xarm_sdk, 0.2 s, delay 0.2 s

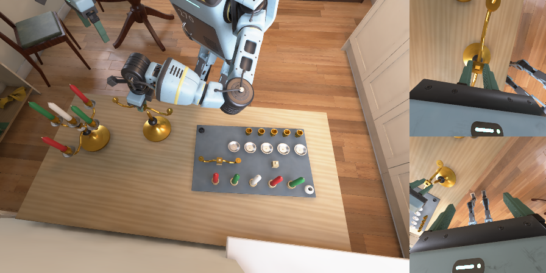R 490 -93 404, 0 0 -100, 0 -100 0, 110. L 537 131 218, 14 -22 -97, -87 -50 -1, 24. Base. Camera 659 614 837, -29 -31 -91, -69 72 -3
right.set_servo_cartesian([489.6, -93.1, 404.3, -179.9, -0.1, 0.0])
right.set_gripper_position(850)
left.set_servo_cartesian([536.7, 131.0, 218.4, -179.3, -14.9, -60.3])
left.set_gripper_position(183)
base.move(0.0, 0.0, 0.0)

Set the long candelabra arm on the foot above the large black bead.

right.set_servo_cartesian([489.5, -93.0, 404.3, -179.9, -0.1, 0.0])
left.set_servo_cartesian([529.1, 129.7, 186.1, -179.4, -14.9, -59.9])
left.set_gripper_position(79)
base.move(0.1, 0.0, 0.0)
